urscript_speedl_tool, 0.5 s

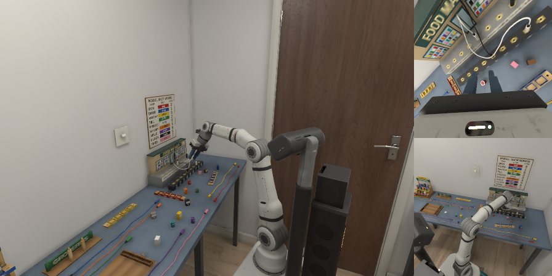R -96 472 1232, -48 87 11, 75 34 56, 26. Base. Camera 622, 0 27 96, 100 1 0

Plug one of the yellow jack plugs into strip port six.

speedl(in_tool([-0.116, 0.008, -0.005, -0.04, -0.38, 0.62]), a=5)
rq_move(195)
set_base([0.000, 0.000, 0.000])
